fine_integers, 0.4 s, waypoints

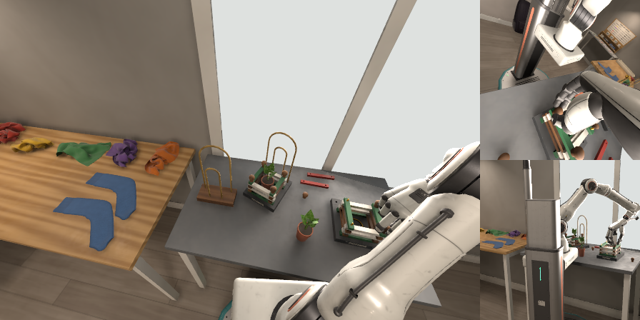R 356 -364 144, 0 1 -100, -43 90 1, 20, tips 21 48 176, 33 84 177, 9 96 179, -14 61 80, -31 59 73. Base. Camera 22 158 792, 71 3 -70, 4 -100 0
35605,-36356,14435,6898,-30620,-110,2029,2146,4830,17561,3343,8416,17678,906,9561,17870,-1434,6086,7980,-3133,5879,7276,0,0,0

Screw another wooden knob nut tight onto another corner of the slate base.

36001,-36202,14405,14681,-27738,-155,3189,2126,4117,17678,3364,9536,17775,914,9256,17801,-1421,5541,8886,-3057,5613,8223,-1,0,-2
